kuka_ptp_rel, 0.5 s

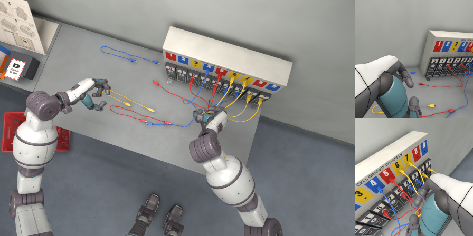R joints 51 21 -50 113 19 -97 123, 681 48 273, 31 59 -74, 62 -72 -31, 13, tips 24 35 133, 26 82 135, 9 54 93. L joints 6 42 22 114 68 -79 30, 552 434 268, 6 -60 -80, -98 -19 7, 14, tips 24 -34 133, 26 -82 136, 9 -54 93. Torso joints 567. Base. Camera 463 57 1286, 14 7 -99, 43 -90 -1

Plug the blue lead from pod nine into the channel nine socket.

R: PTP_REL {A1 -1.21, A2 3.10, A3 -6.61, A4 2.65, A5 -2.62, A6 12.53, A7 -10.87}
R: GRIP(12.9)
